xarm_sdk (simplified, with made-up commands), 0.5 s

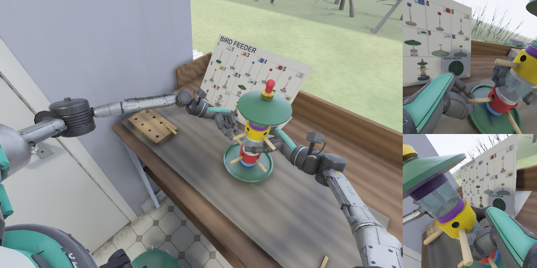R 581 -3 1074, -45 80 -40, 87 49 0, 45, tips 16 15 125, 23 74 125, 7 77 125, -10 43 56, -22 42 51. L 611 77 1018, -15 -77 -62, -98 18 2, 2, tips 15 -34 125, 16 -57 126, 6 -45 62, -10 -43 56, -22 -42 51. Base. Camera 200 -159 1538, 48 47 -74, 69 -73 -1
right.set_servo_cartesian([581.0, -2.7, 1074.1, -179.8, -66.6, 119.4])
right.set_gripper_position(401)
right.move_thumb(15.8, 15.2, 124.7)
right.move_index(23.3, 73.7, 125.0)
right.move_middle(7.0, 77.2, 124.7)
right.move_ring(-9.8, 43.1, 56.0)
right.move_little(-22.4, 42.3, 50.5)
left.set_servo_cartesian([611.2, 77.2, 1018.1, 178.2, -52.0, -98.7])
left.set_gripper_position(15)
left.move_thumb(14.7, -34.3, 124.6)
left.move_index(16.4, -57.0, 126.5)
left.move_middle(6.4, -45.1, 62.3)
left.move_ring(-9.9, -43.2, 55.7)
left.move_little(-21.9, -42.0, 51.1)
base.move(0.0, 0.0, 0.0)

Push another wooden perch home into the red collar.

right.set_servo_cartesian([580.9, -3.1, 1073.5, -179.4, -66.6, 119.0])
right.set_gripper_position(272)
right.move_thumb(14.8, 23.3, 123.7)
right.move_index(23.3, 70.5, 124.9)
right.move_middle(6.3, 74.5, 123.6)
right.move_ring(-9.9, 42.3, 56.5)
right.move_little(-21.4, 41.3, 51.5)
left.set_servo_cartesian([610.4, 76.8, 1017.9, 177.7, -53.6, -97.8])
left.set_gripper_position(89)
left.move_thumb(14.9, -28.8, 124.5)
left.move_index(15.7, -64.7, 125.5)
left.move_middle(6.4, -43.8, 71.0)
left.move_ring(-9.9, -40.8, 63.4)
left.move_little(-20.7, -39.6, 57.4)
